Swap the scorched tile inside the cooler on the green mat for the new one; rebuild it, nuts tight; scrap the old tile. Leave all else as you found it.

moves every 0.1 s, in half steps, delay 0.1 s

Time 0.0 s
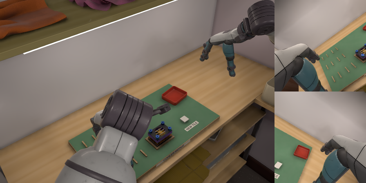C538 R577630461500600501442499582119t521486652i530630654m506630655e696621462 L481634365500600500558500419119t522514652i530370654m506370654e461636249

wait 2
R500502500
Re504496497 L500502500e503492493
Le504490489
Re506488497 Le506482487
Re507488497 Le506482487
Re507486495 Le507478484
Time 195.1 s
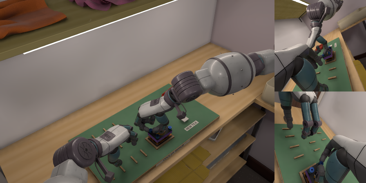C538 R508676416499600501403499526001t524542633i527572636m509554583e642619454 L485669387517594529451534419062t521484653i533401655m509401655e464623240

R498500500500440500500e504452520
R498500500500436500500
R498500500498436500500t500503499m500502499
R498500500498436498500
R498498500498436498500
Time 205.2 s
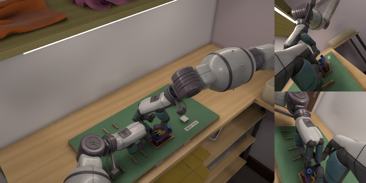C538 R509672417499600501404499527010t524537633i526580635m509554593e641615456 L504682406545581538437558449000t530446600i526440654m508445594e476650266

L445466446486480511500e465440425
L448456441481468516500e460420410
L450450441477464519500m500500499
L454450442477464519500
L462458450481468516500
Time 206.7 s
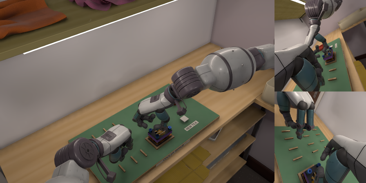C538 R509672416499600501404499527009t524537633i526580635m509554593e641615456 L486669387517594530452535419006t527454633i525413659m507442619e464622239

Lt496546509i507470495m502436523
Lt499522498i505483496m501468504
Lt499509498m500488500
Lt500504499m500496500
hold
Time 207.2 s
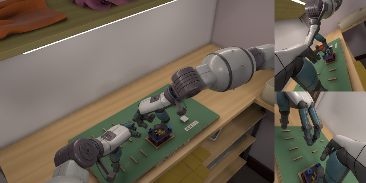C538 R509672416499600501404499527009t524537633i526580635m509554593e641615456 L486669387517594530452535419119t521512652i533371654m509372655e464622239

R500510500 Lt500495501i500505501m500505499
R500526498e500506498 L498500500498500500500t500491501i500509501m500509500
R500530498 L498502500t500489501i500511501m500511500
R500516500 Lt500489500i501511500m500511500
Lt500489500i501510500m500511500
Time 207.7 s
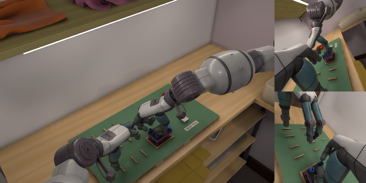C538 R509676416500600501404499527009t524537633i526580635m509554593e641616455 L485669387517594529452534419102t522503653i533381655m509380655e464622240

Lt500489500i500510500m500511500
Lt500489500i500510500m500511500
Ri500499500 Lt500489500i500510500m500511500
Rt500504500i501496500 Lt500498500i500499500m500501500
Lt500490499i500504499m500505499
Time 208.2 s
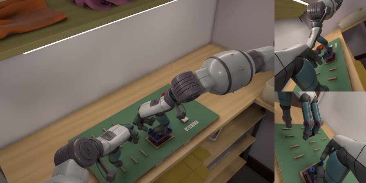C538 R509676416499600501404499527009t524537633i526579635m509554593e641616455 L485669387517594529452534419069t522487653i534397655m509397655e464622240

Ri501496500 Lt499500500i500502500m500502500
Rt500503500i500496500 Lt500497500m500505500
Ri500496500 Lt500499500i500502500m500501500
Rt500503500i500499500 Lt501488499i499506499m500505499
Rt500503500i500501500 Lt500500501i500501500m500501500
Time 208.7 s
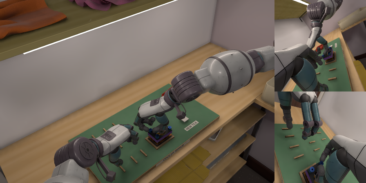C538 R509676416499600501404499527002t524542633i527574635m509554593e641616455 L485669387517594529452534419063t521483653i534399655m509400654e464622240

Rt500499500i500499500 Lt500502500i500501500
Rt500501499i500497499m500500498
R500502500m500499496
Lt500501500
Rm500500496
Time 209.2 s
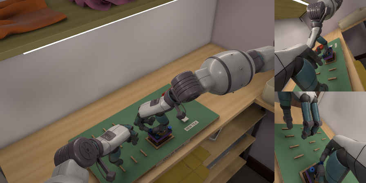C538 R508676416499600501404499527001t524542633i527573635m509554590e641616455 L485669387517594529452534419061t521483653i533401654m509401654e464622240

Rm500500496
hold
Ri500497499m500501497
R500500500500486500500t500502499
R498500500500462500500m500501498
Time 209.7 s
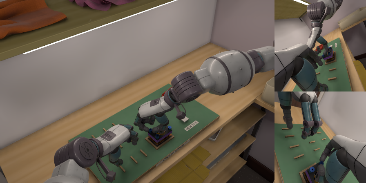C538 R508676416499600501404499526001t524543633i527573635m509554585e641616455 L485669387517594529452534419061t521483653i533401654m509401654e464622240

R498498500500442500500m500500498
R498498500498432500500m500500498
R498498500498430500500t501503499i501496499m500500497e491446518
R496500501498432500500m500501497
R496500501498432500500m500501497 L500500498
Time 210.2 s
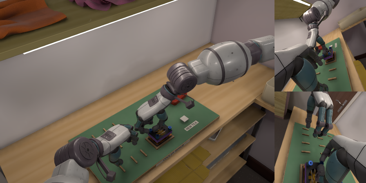C538 R508676416499600502403500475000t524543633i527573635m509555582e641607458 L485669387517594529452534419061t521483653i533401654m509401654e464622240

R498500500498432500500t500503499
R498498500498430500500
R498500498500430498500m500500499
R498500498500432498500
R498500498500432498500e441508489
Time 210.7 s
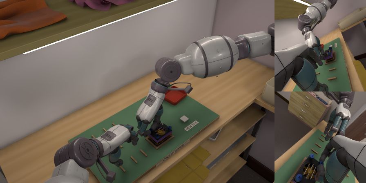C538 R507676416499600501433500425001t524543633i527572635m509556579e633604459 L486669387517594529452534419061t521483653i533401654m509401654e464622239

R498500498500432500500
R498498498500430500500
R500498498500446498500
R500496498502470498500e464492493
R500498500
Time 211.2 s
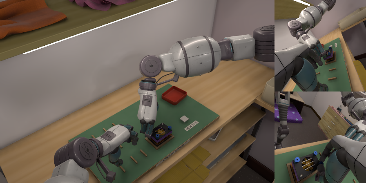C538 R507676415498600500480500402001t524543633i527572635m509556579e619607455 L485669387517594529452534419061t521483653i533401654m509401654e464622239

R500494502
hold
R500498500
hold
hold
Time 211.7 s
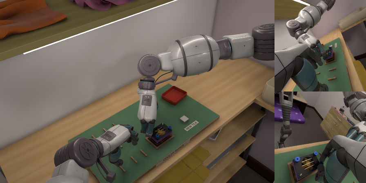C538 R507675415499600501482501402001t524543633i527572635m509556579e617605455 L486669387517594529452534419061t521483653i533401654m509401654e464622239

hold
R500488502
R500478502500502500500
R497472505500508500500
R491478508500516498500
R486486513500536500500e522488508
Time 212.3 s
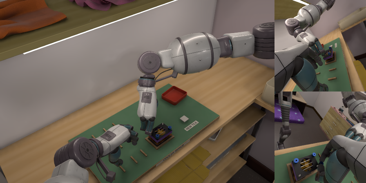C538 R507672416499600501479501402001t524543633i527572635m509556579e618604456 L485669387517594529452534419061t521483653i533401654m509401654e464622240

R483494516500556500500e539490513
R483498518500568500500e547490513
R481500520498570502500e545490512
R478498523500570502500
R478502523500570502500
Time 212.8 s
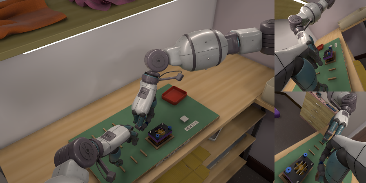C538 R503670420500600501439501421001t524543633i527572635m509556579e625601458 L486669387517594529452534419061t521483653i533401654m509401654e464622239

R479504518500570502500
R479504518501568504500
R483508516501564504500
R485516515500556502500e506502501
R488532511500536502500e498512498
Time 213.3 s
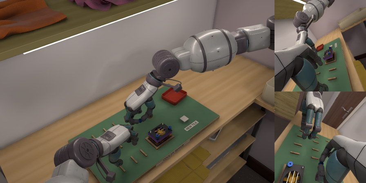C538 R497671425500600501405500468001t524543633i527572635m509556579e631598460 L485669387517594529452534419061t521483653i533401654m509401654e464622239

R491548508
R497562505
R498564502502500500500
R502558500
R502542498
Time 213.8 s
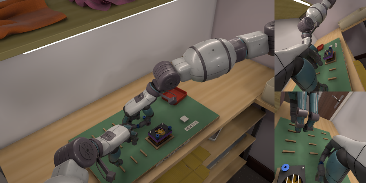C538 R496682426500600501401500483001t524543633i527572635m509556579e630604458 L485669387517594529452534419061t521483653i533401654m509401654e464622239

R500522500
hold
hold
hold
Rt500502500i500498499
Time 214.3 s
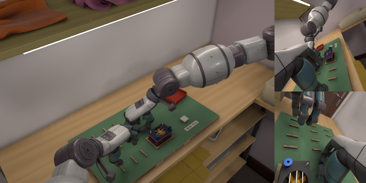C538 R496688426500600501401500483000t524543633i527572635m509556579e629607457 L485669387517594529452534419061t521483653i533401654m509401654e464622239

Rt500500501i500499500
Rt500499500i500501500
hold
Rt500499499i500502500
Rt500498500
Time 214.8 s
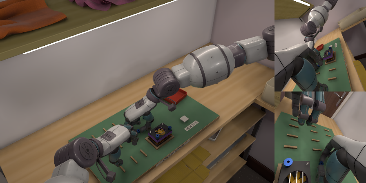C538 R496688426500600501401500483002t524542633i527573635m509556579e629607457 L485669387517594529452534419061t521483653i533401654m509401654e464622239

Rt500494500i499506500m500500501
Ri499506500m500499506
Rt500497500i499507500m500498509
Rm500498509
Ri499503500m500500507
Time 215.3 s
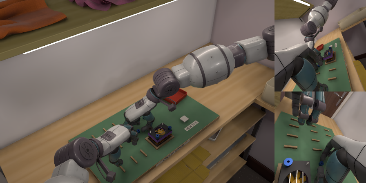C538 R496688426500600501401500483010t524536633i526579635m509554584e629607457 L485669387517594529452534419061t521483653i533401654m509401654e464622239

Rm500501505
Rm500501504
hold
Ri500499500
R500496500
R500470500e503480506
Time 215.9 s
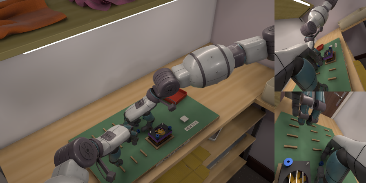C538 R496688426500600501401500483011t524537633i526582635m509555593e629607457 L485669387517594529452534419061t521483653i533401654m509401654e464622239

R500442500i500499500e506466509
R498424500i500499500e506458511
R502432498e506466511
R508446498500502500500i500499500e512474510
R516462499500506500500e520482506
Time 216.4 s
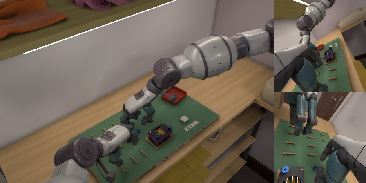C538 R496675426499600501401500483010t524537633i526580635m509555593e630600459 L486669387517594529452534419061t521483653i533401654m509401654e464622239

R531478494500514500500e534492506
R547490489500520500500
R570502484500528500500
R584498482500532500500
R591500478500536500500
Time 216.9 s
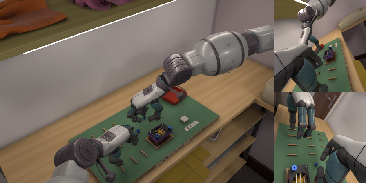C538 R505670424499600502400499497010t524537633i526580635m509555593e640599461 L485669387517594529452534419061t521483653i533401654m509401654e464622239

R588500479500534500500
R574502483500530498500
R557504487500524498500e542506496
R533510492500514498500
R517516495500506498500
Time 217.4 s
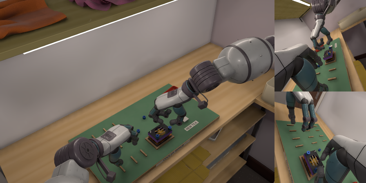C538 R525670420499600501403499524010t524537633i526580635m509555593e657603459 L486669387517594529452534419061t521483653i533401654m509401654e464622239

R508514498
hold
hold
hold
R500516500
R500530500
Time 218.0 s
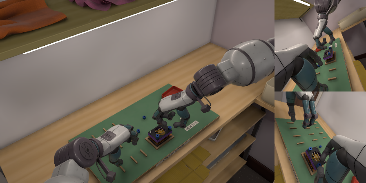C538 R527672419500600501404499527010t524537633i526580635m509555593e658604459 L485669387517594529452534419061t521483653i533401654m509401654e464622240

R500528500
hold
hold
hold
hold
Rt500502500i500497500
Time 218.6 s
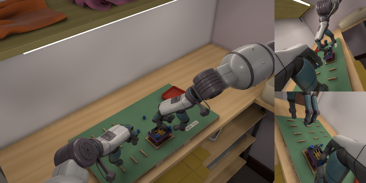C538 R527676419500600501404499526010t524537633i526580635m509555593e658606458 L485669387517594529452534419061t521483653i533401654m509401654e464622240

Rt500504500i501495500
hold
Rt500503500i501495500
Rt500502500i500495500
Rt500502500i500495500
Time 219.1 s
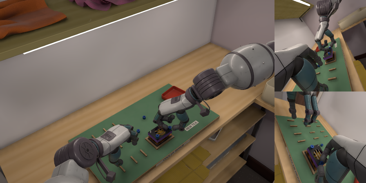C538 R527676419500600501404499526003t524541633i527574635m509555593e658606458 L485669387517594529452534419061t521483653i533401654m509401654e464622240

Rt500503500i500501500
Rt500504500
Rt500500499i500498499
Rt500501499i500494498m500500498
Rt500500499i501494498m500499496
hold
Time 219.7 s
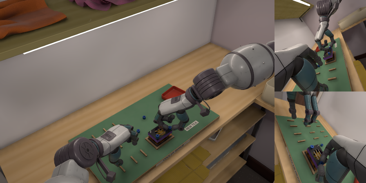C538 R527676419500600501404499526001t524542633i527572635m509555592e658606458 L485669387517594529452534419061t521483653i533401654m509401654e464622239

Rt501502499m500500496
Rm500500496
Rm500500496
Rt500503499m500500496
Rm500500496
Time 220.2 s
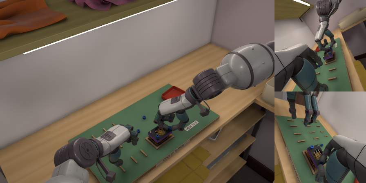C538 R527676419500600501404499526000t525542633i527572635m509554585e658606458 L485669387517594529452534419061t521483653i533401654m509401654e464622239

R500500500500496500500m500500496
R500500500500476500500m500500496
R498500500500454500500m500501497e508462511
R498498500500440500500
R498498502498436500500
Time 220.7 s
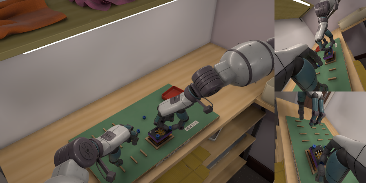C538 R527676419500600502400500506000t524543633i527572635m509555580e659603459 L485669387517594529452534419061t521483653i533401654m509401654e464622240

R498500500498436500500
R496498501498436500500
R498498500498436500500m500501499e469464510
R498496500498440500500
R498496500498462500500
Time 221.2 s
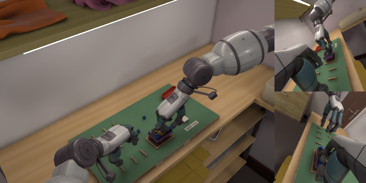C538 R527676419499600502412500453001t524543633i527572635m509556579e655593462 L485669387517594529452534419061t521483653i533401654m509401654e464622239

R498494500498484500500
Ri501495499
R502494500i501495498
Rt501503499
hold
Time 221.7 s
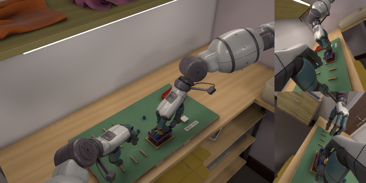C538 R526676419499600501418500443001t524543633i527572636m509556578e652592462 L485669387517594529452534419061t521483653i533401654m509401654e464622239

R500496500
Rt500504499i500494498
hold
R502500500500488500500
R500502498500468500500i501495497
R500504498500448500500e465510499
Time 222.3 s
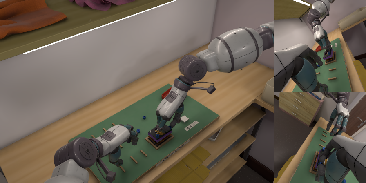C538 R526675419499600501421500439000t524543633i527571637m509556578e652592462 L485669387517594529452534419061t521483653i533401654m509401654e464622240

R498502498500436500500
R498500498500432500500
R497502496500430498500e436516494
R498500498500430498500
R498500498500428498500e425504492
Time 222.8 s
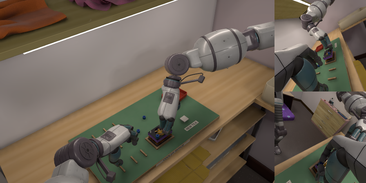C538 R526676418499600501465501406000t524543633i527571636m509556578e641596461 L486669387517594529452534419061t521483653i533401654m509401654e464622240

R500498498500444498500
R500494498502470498500
hold
Rt501503498
R500498502500500500500m500500501
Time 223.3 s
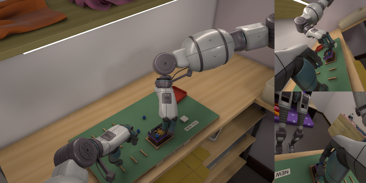C538 R526675418499600501496501400000t524543633i527571636m509556578e630596460 L485669387517594529452534419061t521483653i533401654m509401654e464622240

hold
R500498500
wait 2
R502496500
R500494500
R500492500
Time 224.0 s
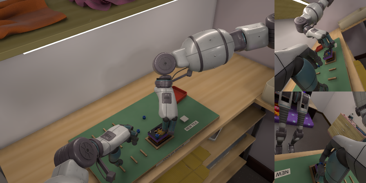C538 R526675418499600501496501400001t525543633i527571636m509556579e630596460 L485669387517594529452534419061t521483653i533401654m509401654e464622239

R500490500
hold
hold
Rt500504499i501495497m500500499
Rm500499500
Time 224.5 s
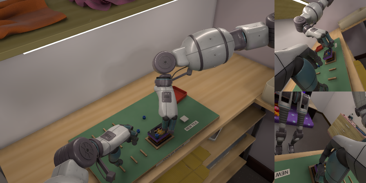C538 R526674418499600501496501400000t525543633i527570636m509556579e630596460 L485669387517594529452534419061t521483653i533401654m509401654e464622239

hold
Ri501496498
R500492500t500502499i500497498m500500502
R498482502m500500504
R496476509500510500500
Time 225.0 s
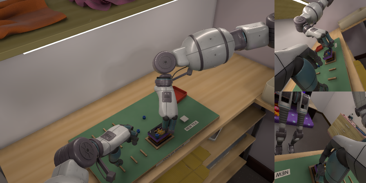C538 R526674418499600501496501400000t524543633i527570636m509555579e630596460 L485669387517594529452534419061t521483653i533401654m509401654e464622239

R491480518500530500500t500502499m500499503e524484506
R489492527500548500500t500502499i500498500m500500501e538488507
R484498534500562500500t500500501i500501502m500499510e546490507
R481502538500568500500t500503501i500498501e550494507
R477500541500570502500t499504501i500498501e548490505
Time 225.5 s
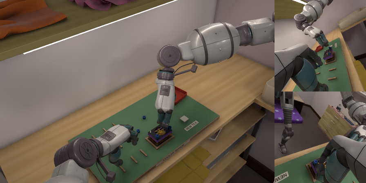C538 R523670423500600501468501405000t525546632i528567635m509554585e636593462 L485669387517594529452534419061t521483653i533401654m509401654e464622239

R477500541500570502500e544484504
R477500541500572502500t500505500e540480505
R482502534500558502500t501502499i501497499m500500499e529480504
R491500516500532502500m500500497
R497500505m500500496
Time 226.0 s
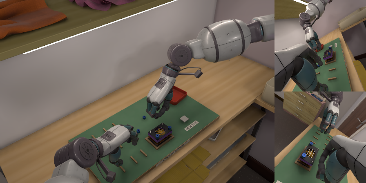C538 R518670433500600501421501439000t524549634i528566636m509554593e645589463 L486669387517594529452534419061t521483653i533401654m509401654e464622239

Rt500502499m500500496
R500500500500500500500m500500496
R494500511500518500500
R485502527500544502500
R482506534500560502500m500500499
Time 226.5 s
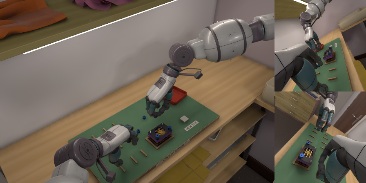C538 R517670434500600501416501446000t524549633i528565636m509554587e646588463 L485669387517594529452534419061t521483653i533401654m509401654e464622239

R485512529500562500500
R488526521500546500500t500502499e498496500
R491542514e492510500
R496558509t500501499e489524496
R499568504502500502500e487534494
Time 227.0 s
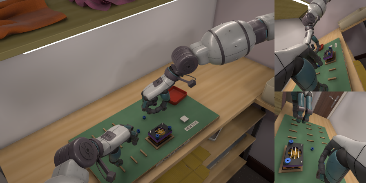C538 R513675440500600500401500483000t524549633i528565636m509554586e646586463 L486669387517594529452534419061t521483653i533401654m509401654e464622239

R500560500i500499499e491530496
R502548498e493524497
R502528500
hold
hold
